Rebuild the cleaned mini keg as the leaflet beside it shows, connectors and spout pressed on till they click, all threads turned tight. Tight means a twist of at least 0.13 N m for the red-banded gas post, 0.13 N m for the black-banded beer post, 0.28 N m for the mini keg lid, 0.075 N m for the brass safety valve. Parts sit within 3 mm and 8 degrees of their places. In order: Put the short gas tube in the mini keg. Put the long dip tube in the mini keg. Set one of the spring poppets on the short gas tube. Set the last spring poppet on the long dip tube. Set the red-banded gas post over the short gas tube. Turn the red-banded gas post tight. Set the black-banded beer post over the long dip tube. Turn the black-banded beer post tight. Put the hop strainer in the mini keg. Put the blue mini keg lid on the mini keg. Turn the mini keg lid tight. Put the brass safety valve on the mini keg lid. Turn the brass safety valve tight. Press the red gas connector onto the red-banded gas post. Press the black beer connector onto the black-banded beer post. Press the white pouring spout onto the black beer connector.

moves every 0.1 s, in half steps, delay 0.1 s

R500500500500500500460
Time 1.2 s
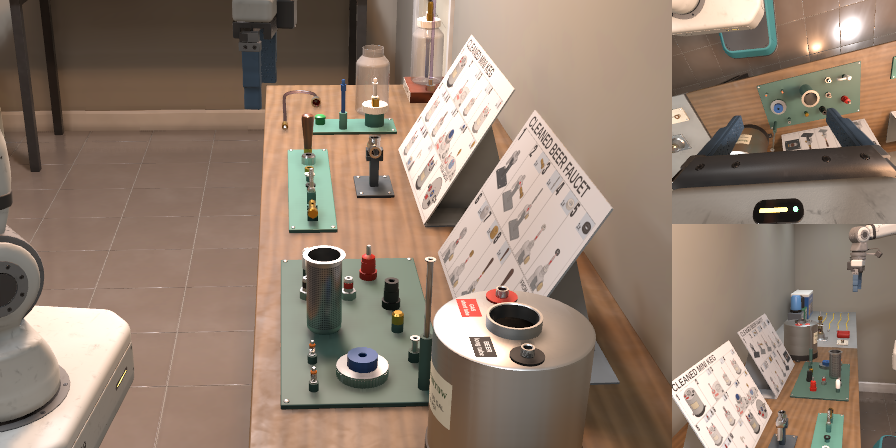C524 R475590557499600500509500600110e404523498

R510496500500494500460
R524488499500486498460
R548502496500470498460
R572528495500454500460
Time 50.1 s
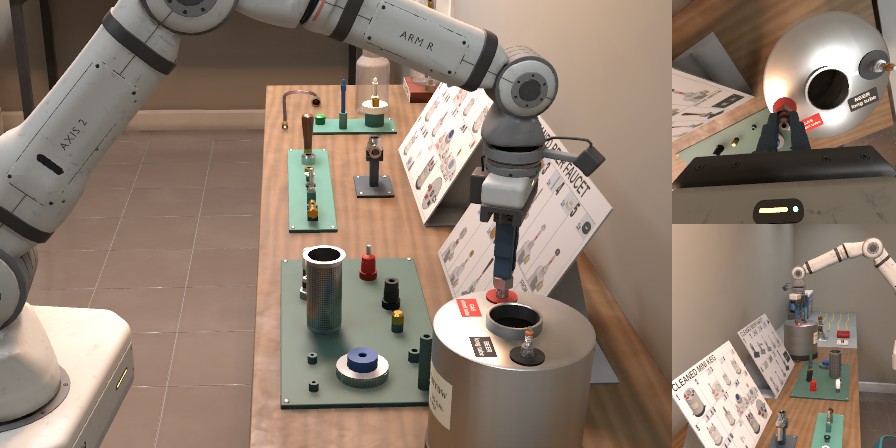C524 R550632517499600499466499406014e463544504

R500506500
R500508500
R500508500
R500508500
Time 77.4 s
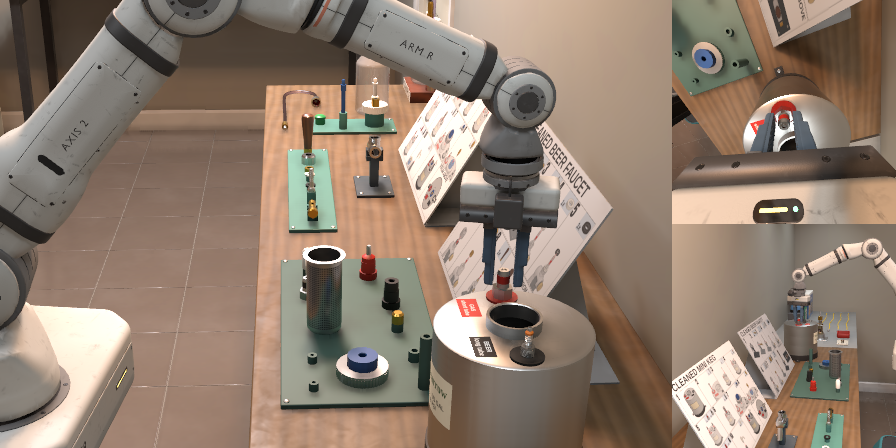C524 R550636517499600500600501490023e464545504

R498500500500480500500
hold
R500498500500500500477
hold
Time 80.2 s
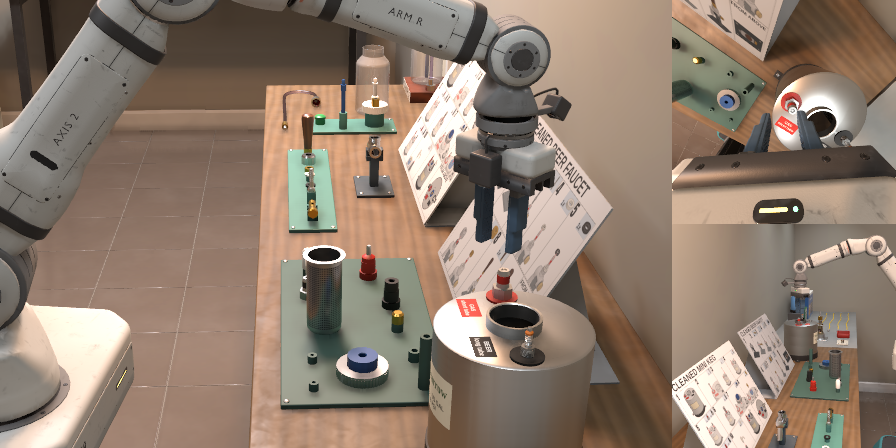C524 R546623522500600500578500437034e457541506

R445494572498404500500
R443500576498400500500
R441506578500400502500
R441510580500400502500
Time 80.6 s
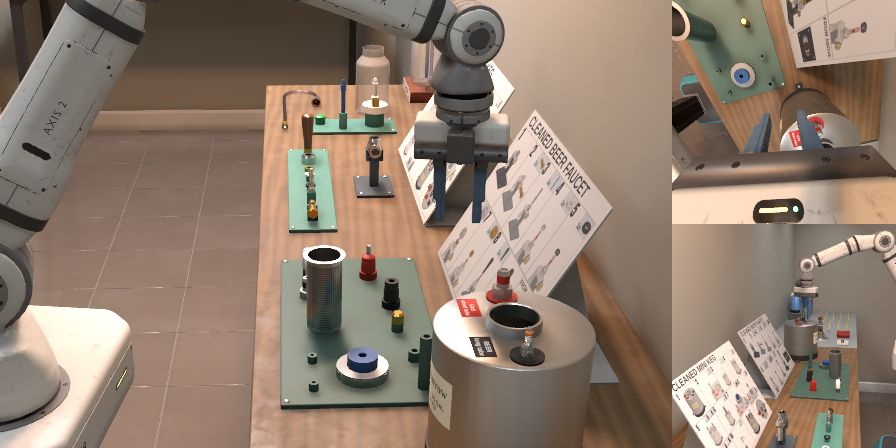C524 R534623538500600500600500504034e450537511

R441512580500400502500
R441516582500400500500
R441520580500400500500
R439524580500400500500
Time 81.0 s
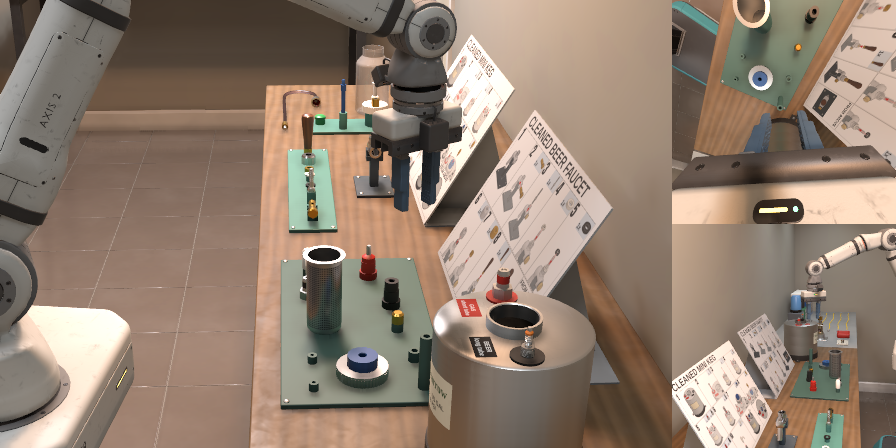C524 R523626553500600500578500562034e445535515

R439526582500400502500
R441528582500400502500
R441534580500400500500
R441538580500400500500
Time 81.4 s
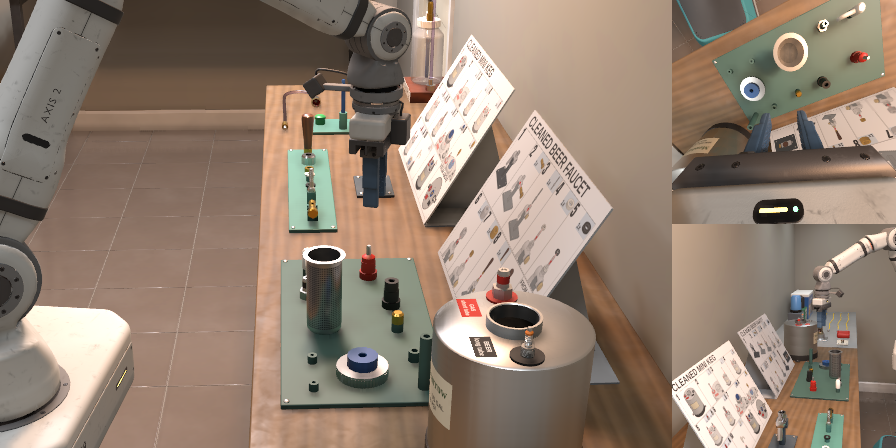C524 R511632570500600500516500599034e441535521

R439544578500400500500
R443548578500400500500
R443556576500400500500
R445568574500400500500
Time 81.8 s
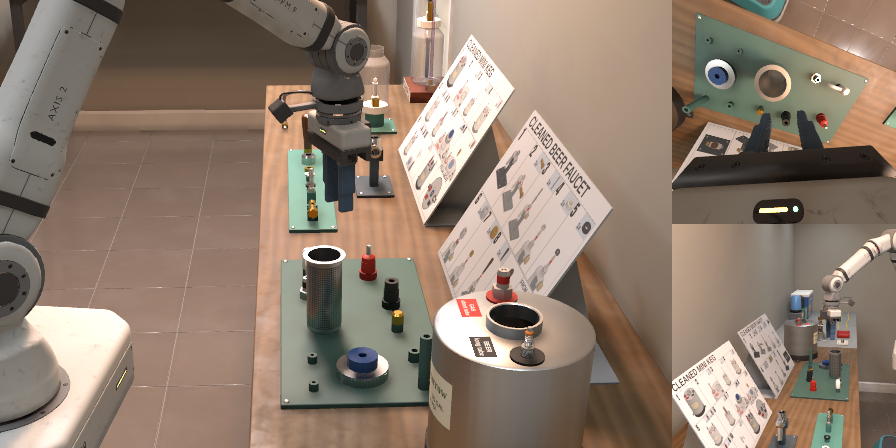C524 R498641586500600500447501584034e439537529

R449584570500406500500
R456596560500416500500
R472598539500448500500
R487588519500480500500
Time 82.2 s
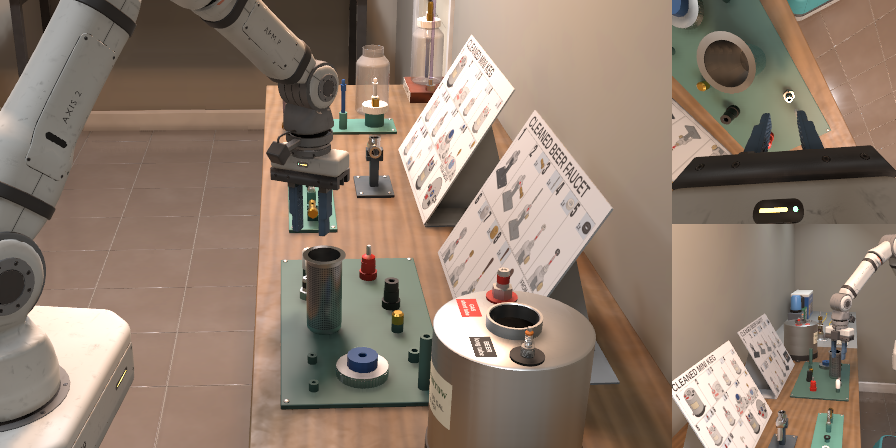C524 R488659600500600499407501536034e441543541

R496562504
R498534500
hold
R500502500
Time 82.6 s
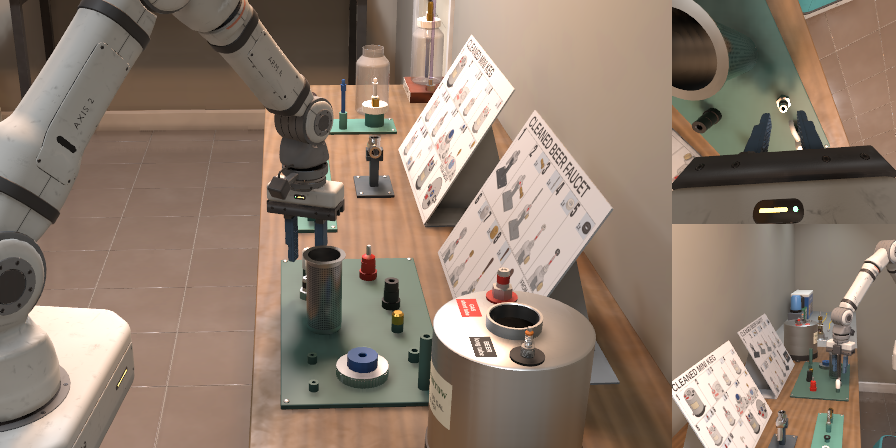C524 R487671601501600499405501532034e444549548

hold
hold
R500514498
R500530496
R500540496500500502500
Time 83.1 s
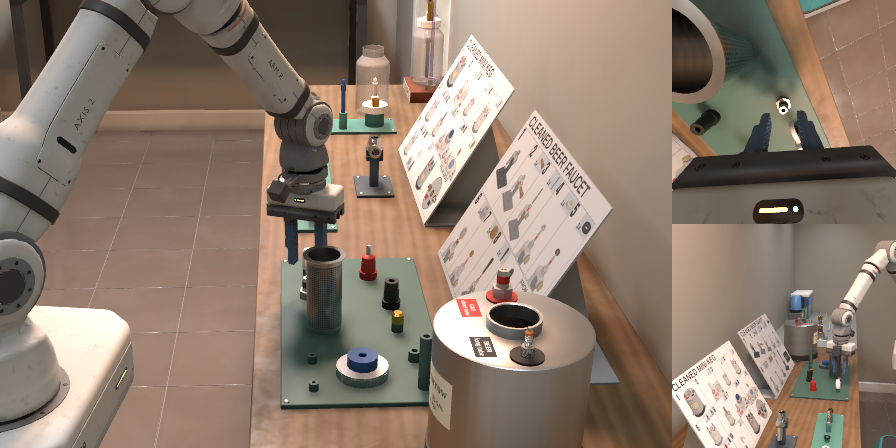C524 R487673601500600499405501533034e445549548

R500538498
R500532498
R500524500
R500514500
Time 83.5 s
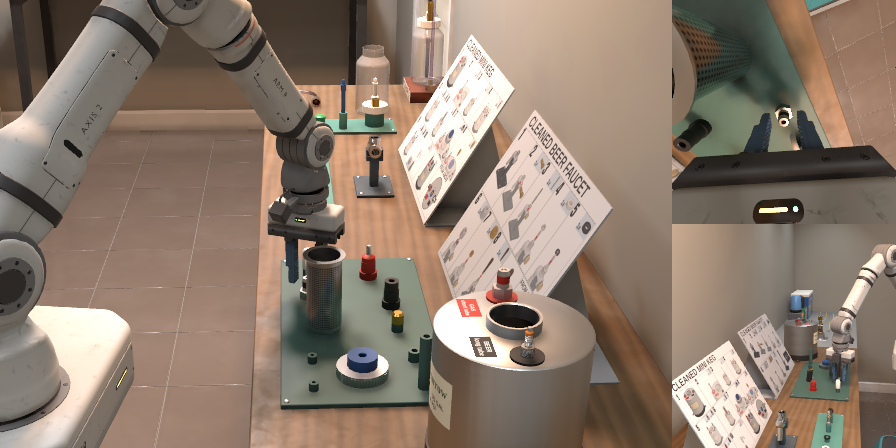C524 R487680600500600500405500533034e447553551

hold
hold
R500498500500500500475
hold
hold
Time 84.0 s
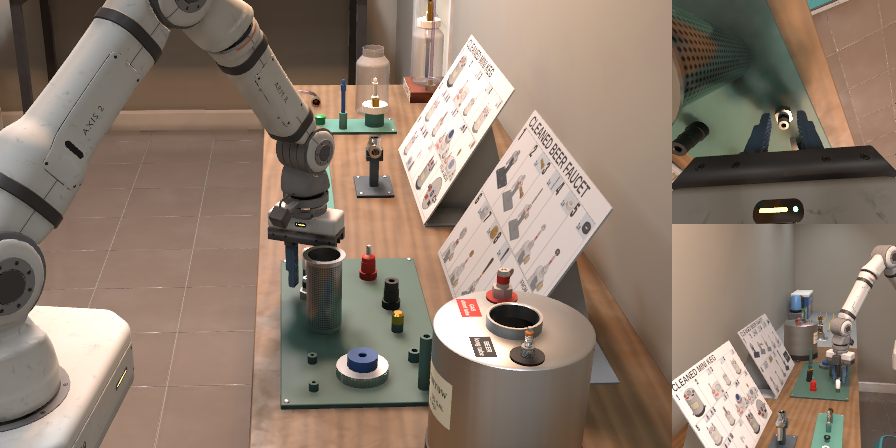C524 R487682600500600500405500533034e448554552

hold
hold
hold
hold
R500492500500500500494
